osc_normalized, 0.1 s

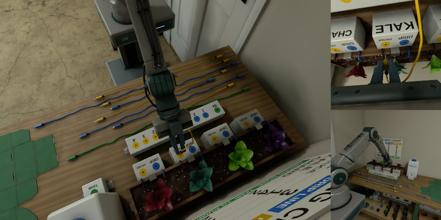R 797 -88 136, 71 -5 -70, 6 100 0, 11. Camera 891 -186 714, -37 18 -91, 43 90 0

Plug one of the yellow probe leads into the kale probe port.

[0.000, 0.000, 0.000, 0.000, 0.000, 0.000, 1.00]
